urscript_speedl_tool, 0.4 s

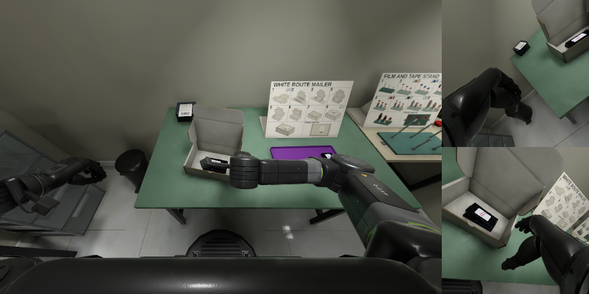R 62 506 278, 0 100 1, 21 -1 98, 90, tips 15 -6 125, 21 99 126, 4 99 126, -13 100 122, -28 99 105. L -397 442 220, 4 98 20, -20 21 -96, 0, tips 15 -44 124, 21 -53 126, 4 -50 125, -12 -51 122, -27 -53 109. Base. Head 0 52. Camera 644, 0 79 62, 100 0 0

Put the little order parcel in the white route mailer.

speedl(in_tool([-0.206, 0.107, -0.003, 0.01, -0.01, -0.15]), a=5) # right
rq_move(16) # right
set_thumb([0.000, 0.000, 0.000]) # right
set_index([0.000, 0.000, 0.000]) # right
set_middle([0.000, 0.000, 0.000]) # right
set_ring([0.000, 0.000, 0.000]) # right
set_little([0.000, 0.000, 0.000]) # right
speedl(in_tool([0.000, 0.000, 0.000, 0.00, 0.00, 0.00]), a=5) # left
rq_move(254) # left
set_thumb([0.000, 0.000, 0.000]) # left
set_index([0.000, 0.000, 0.000]) # left
set_middle([0.000, 0.000, 0.000]) # left
set_ring([0.000, 0.000, 0.000]) # left
set_little([0.000, 0.000, 0.000]) # left
set_base([0.000, 0.000, 0.000])
set_head([0.00, 0.00])
